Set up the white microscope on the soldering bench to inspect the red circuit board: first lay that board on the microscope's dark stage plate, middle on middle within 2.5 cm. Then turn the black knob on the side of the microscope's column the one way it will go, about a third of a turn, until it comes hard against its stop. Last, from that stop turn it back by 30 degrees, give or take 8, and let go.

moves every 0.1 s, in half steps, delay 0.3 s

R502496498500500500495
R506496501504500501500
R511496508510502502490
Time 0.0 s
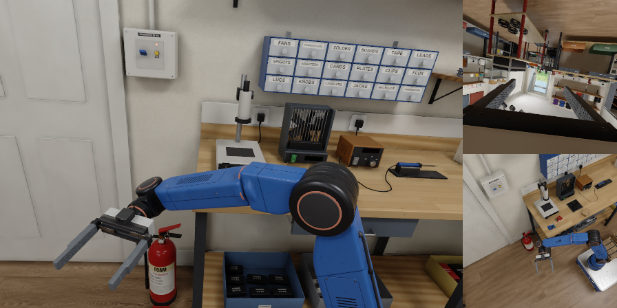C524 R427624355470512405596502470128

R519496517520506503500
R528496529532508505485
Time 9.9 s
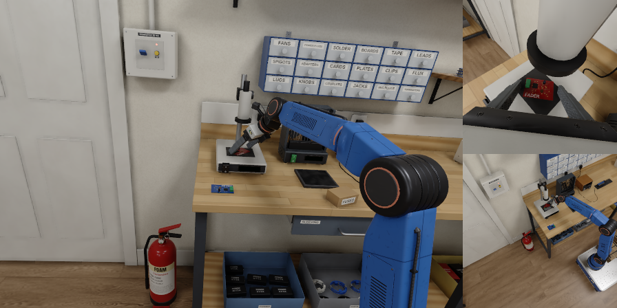C524 R516613518455575548573500568097

R559438487500510551500
R558436495500512561480
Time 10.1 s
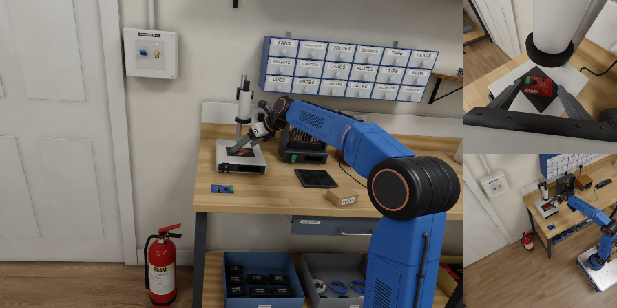C524 R521609516449571549574506567097

R548436506499514567500
R537430512497516568490
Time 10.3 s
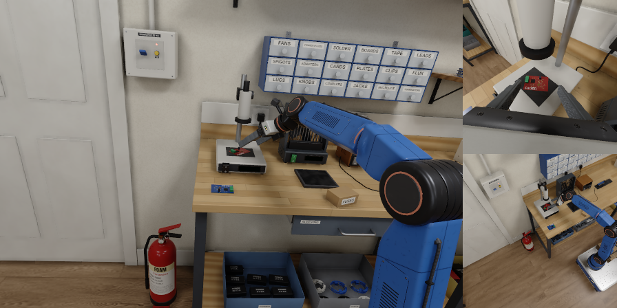C524 R527602514440561551574519565095

R522432524495516568500
R511430530497514568490
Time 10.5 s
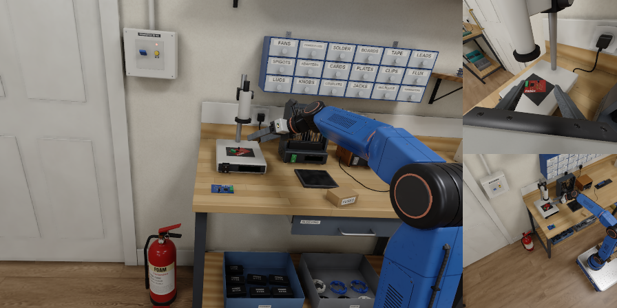C524 R532596514429546554570536561077

R501430541497514568500
R495428552498512571500
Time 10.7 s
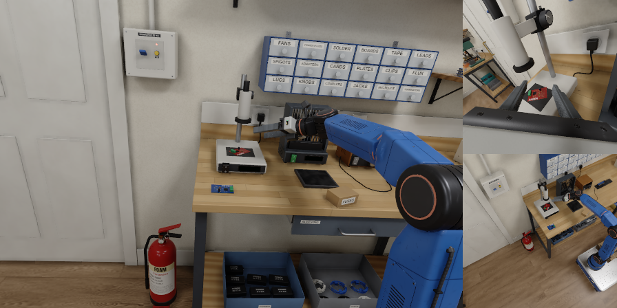C524 R534589517424529558563554556067

R487430565500510571500
R484430574505506570500
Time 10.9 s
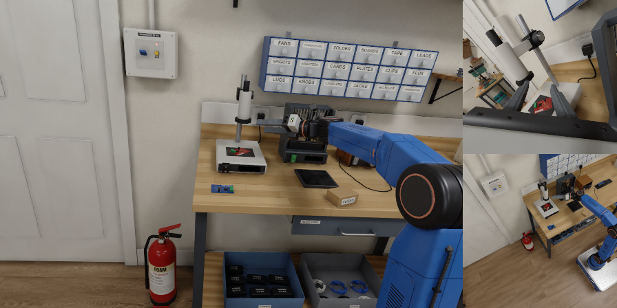C524 R535582521422511561551568553057

R482436574506502564500
R484446570507500556500
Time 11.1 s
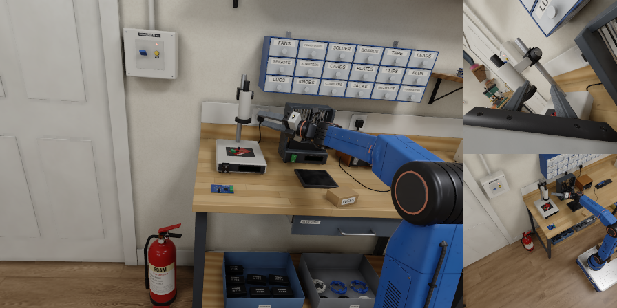C524 R534575528424492564534579550057

R487460553505500541500
R492472535506500527500
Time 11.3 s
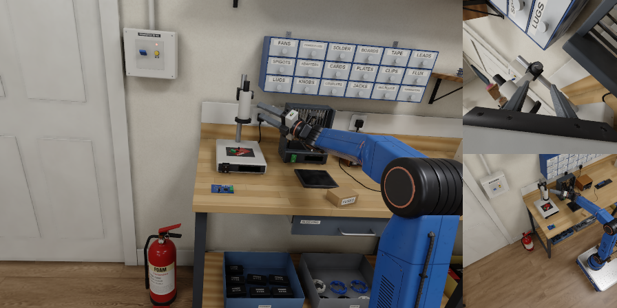C524 R533571534427478565520584551057

R496482513
R497492504
